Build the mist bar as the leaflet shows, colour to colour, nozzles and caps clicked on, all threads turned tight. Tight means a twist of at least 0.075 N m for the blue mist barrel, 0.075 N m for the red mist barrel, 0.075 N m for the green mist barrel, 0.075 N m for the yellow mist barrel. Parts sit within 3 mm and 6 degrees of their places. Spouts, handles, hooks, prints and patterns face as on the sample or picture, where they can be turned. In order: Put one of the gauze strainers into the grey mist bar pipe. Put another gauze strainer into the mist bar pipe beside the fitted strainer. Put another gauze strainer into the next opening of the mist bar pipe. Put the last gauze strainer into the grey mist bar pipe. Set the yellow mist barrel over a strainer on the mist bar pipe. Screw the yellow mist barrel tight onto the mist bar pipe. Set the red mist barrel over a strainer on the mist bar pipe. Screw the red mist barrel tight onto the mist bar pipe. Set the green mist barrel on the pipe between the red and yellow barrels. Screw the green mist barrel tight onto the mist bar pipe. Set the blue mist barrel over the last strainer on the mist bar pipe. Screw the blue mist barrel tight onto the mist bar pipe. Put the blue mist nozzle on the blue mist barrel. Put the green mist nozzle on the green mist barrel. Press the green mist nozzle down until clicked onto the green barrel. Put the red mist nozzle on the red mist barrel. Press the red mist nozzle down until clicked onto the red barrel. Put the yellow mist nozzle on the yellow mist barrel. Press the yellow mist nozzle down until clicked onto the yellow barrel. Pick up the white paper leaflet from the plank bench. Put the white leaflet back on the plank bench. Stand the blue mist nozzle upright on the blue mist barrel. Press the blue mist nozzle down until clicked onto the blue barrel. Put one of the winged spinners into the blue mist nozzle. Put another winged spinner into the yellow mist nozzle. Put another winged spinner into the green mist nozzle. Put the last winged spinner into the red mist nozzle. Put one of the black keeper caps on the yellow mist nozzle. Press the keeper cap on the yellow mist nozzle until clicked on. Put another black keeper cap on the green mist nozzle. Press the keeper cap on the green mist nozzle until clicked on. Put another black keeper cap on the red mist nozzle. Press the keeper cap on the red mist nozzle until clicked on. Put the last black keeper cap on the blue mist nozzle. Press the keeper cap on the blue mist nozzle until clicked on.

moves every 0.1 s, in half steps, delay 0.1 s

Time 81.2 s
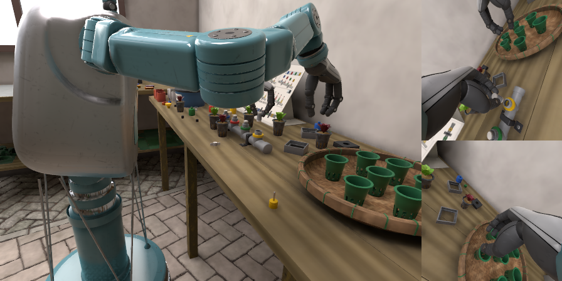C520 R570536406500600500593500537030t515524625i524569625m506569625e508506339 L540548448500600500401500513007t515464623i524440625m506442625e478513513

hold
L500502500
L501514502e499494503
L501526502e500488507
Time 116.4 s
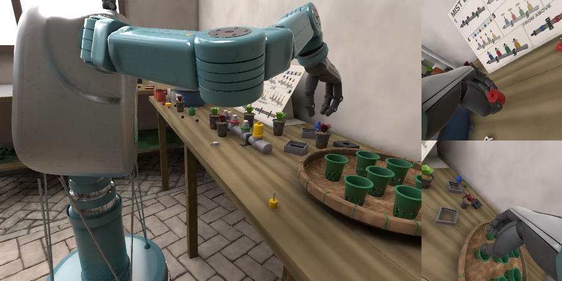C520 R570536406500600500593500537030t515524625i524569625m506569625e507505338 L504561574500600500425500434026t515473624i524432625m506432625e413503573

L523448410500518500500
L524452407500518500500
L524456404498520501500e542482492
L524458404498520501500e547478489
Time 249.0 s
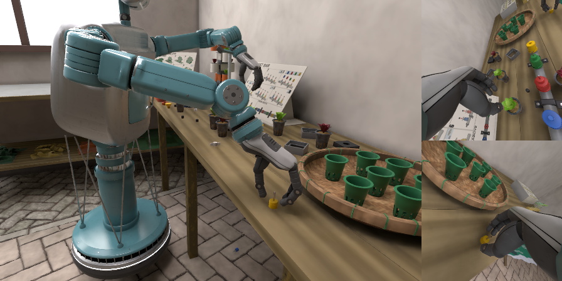C520 R535574364501600500586500449031t515524624i524570625m507570625e443506378 L540536512499600501417499556028t515475624i524432625m506431625e494486594

R500508500
hold
hold
Rt500503500i500498500m500498500
R500502500t500509500i500492500m500492500
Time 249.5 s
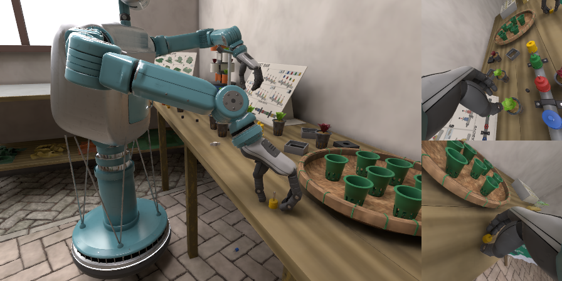C520 R535575364501600500586499449031t515524624i524570625m507570625e443507378 L540536512499600501417499556028t515475624i524432625m506431625e494486594

Rt500512500i500489500m500489500
Rt500502500i500499500m499500500
Rt501507498i499497499m500498499
Rt501512496i499495498m500495498
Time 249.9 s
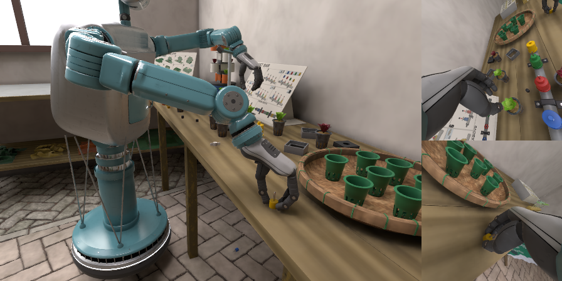C520 R535575364501600500586499449016t515533624i524563625m506564625e443507378 L540536512499600501417499556028t515475624i524432625m506431625e494486594

Rt501516495i499492498m500491498
R500496500t501513496
R500484500i499493498
R500468504500498500500
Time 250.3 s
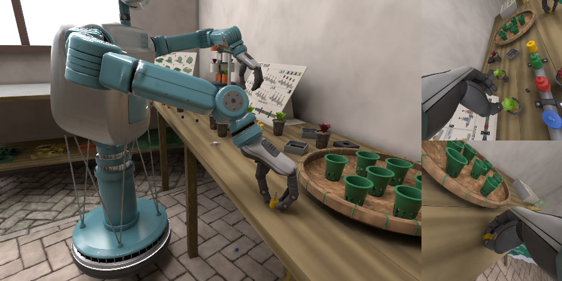C520 R535575364501600500586499449010t516536623i524561625m506561625e443507378 L541536512499600501417499556028t515475624i524432625m506431625e494486594

R502450525500488500500e491474494
R503438550500480500500
R504438573500476500500
R506446588500474500500
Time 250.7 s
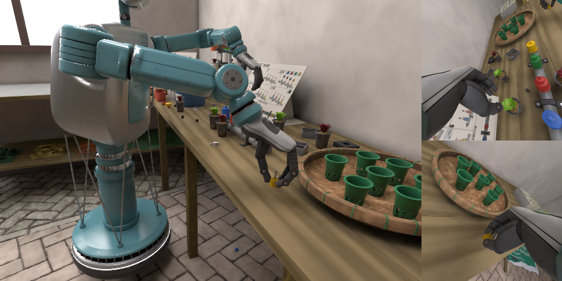C520 R535562374501600500592499460010t516536624i524561625m506561625e441501376 L540536512499600500417499556028t515475624i524432625m506431625e494486594

R506452596501474502500
R506454598501474502500
R507458600500474500500
R508462602500474500500
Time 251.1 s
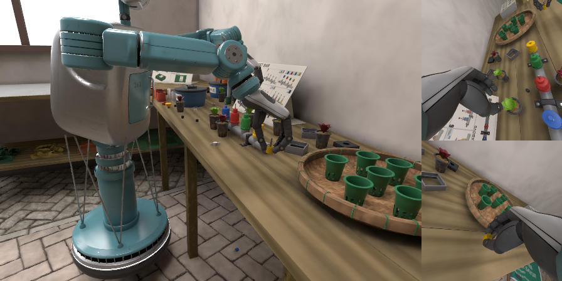C520 R537552395501600500598499479010t516536624i524561625m506561625e443498377 L540536512499600501417499556028t515475624i524432625m506431625e494486594

R506466603501474502500e530478517
R507468604501474502500
R507472604500474500500
R507474604500474500500
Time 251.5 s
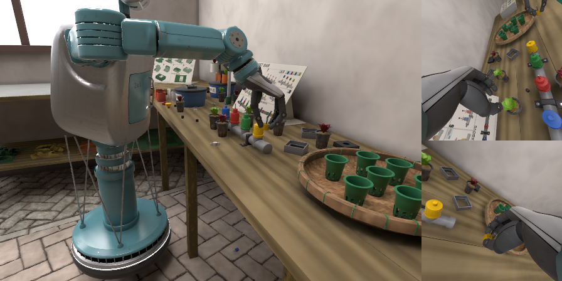C520 R538545417500600500600500498010t516536624i524561625m506561625e450494381 L540536512499600501417499556028t515475624i524432625m506431625e494486594

R507478604502474499500
R508484606502474499500
R508490606500474500500
R507498600500476500500
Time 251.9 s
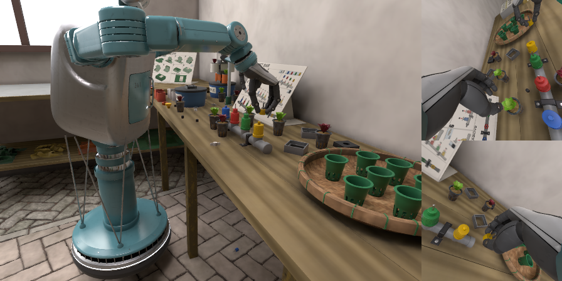C520 R540541440501600500598499518010t516536624i524561625m506561625e459493389 L540536512499600501417499556028t515475624i524432625m506431625e494486594

R504510562500486500500
R501520521
R500516500
hold
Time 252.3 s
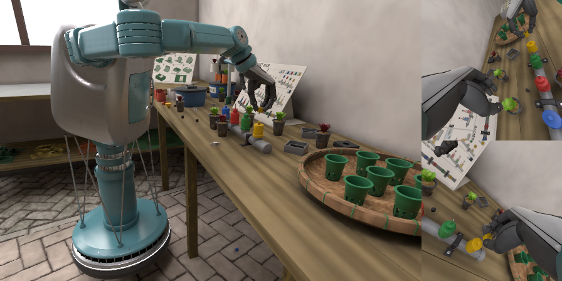C520 R540544448500600500597500524010t516536624i524561625m506561625e463494392 L540536512499600501417499556028t515475624i524432625m506431625e494486594

hold
R500500500
R500504500t502515495i498493498m499492496
R500518500t503521491i498490496m499489494
R497532499499498498500t503522491i498489496e498508497
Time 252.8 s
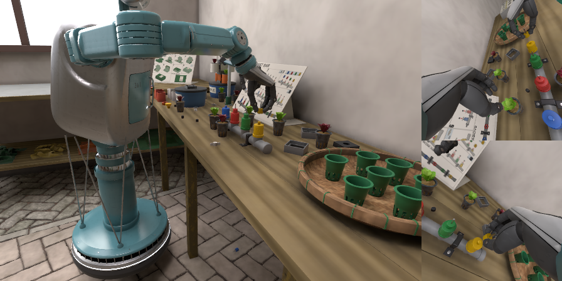C520 R540545448501600500597499524010t516536624i524561625m506560625e463495392 L540536512499600500417499556028t515475624i524432625m506431625e494486594

R497534499t502522491i498488496m500489495
R499526498499502498500
R498520501500516500500
R498516501500530500500t501522491
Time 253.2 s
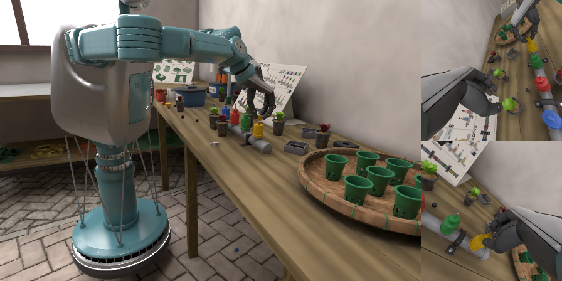C520 R540551448502600499597499524009t517537623i524560625m506560624e463496392 L541536512499600501417499556028t515475624i524432625m506431625e494487594

R498514501500536500500
R499518498500538500500
R497522499498538501500
R497522499499536503500
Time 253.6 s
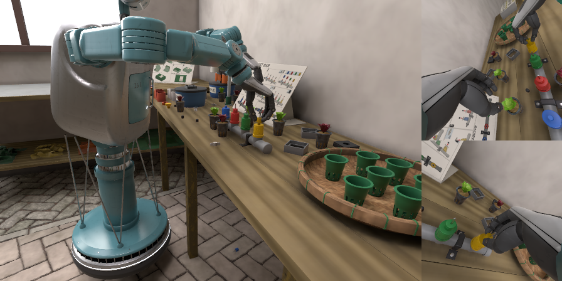C520 R540553448503600499600497496009t517537623i524560625m506560624e466497395 L540536512499600500417499556028t515475624i524432625m506431625e494487594

R497520499499522503500
hold
R496516498499502503500
hold
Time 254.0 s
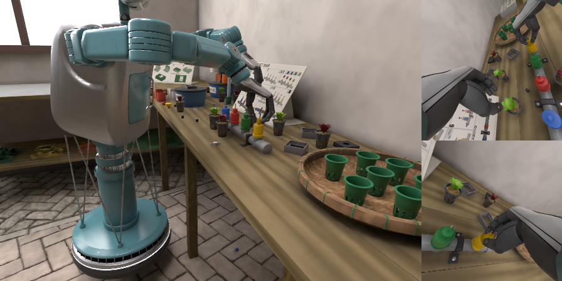C520 R540553448503600499599497483008t516537623i524560625m506561624e467497397 L540536512499600500417499556028t515475624i524432625m506431625e494487594

Rt500516494i498492497m500491496
R499512498t500505498i499497499m500497499
R499508498t500499500i500501500m500501500
R499504498t500499500i500501500m500501500
R499502498t500499500i500502500m500502500
